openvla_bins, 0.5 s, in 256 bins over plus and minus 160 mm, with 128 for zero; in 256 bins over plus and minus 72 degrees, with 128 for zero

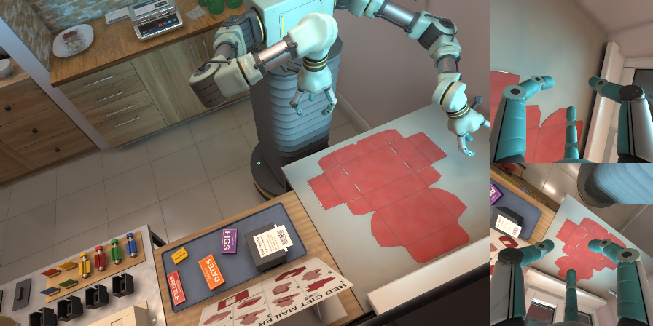R 200 -167 839, 15 55 82, 90 -43 12, 61, tips 0 -39 146, 33 19 147, -33 19 147. L 788 -67 959, 69 62 38, 63 -25 -74, 62, tips 0 39 147, 34 -19 147, -34 -19 147. Base. Camera 1802, -16 -55 -82

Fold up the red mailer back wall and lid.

128 128 128 128 128 128 110 128 128 128 128 128 128 128 128 128 135 118 172 134 110 115 111 128 128 128 128 128 128 128 128 128 128 128 128
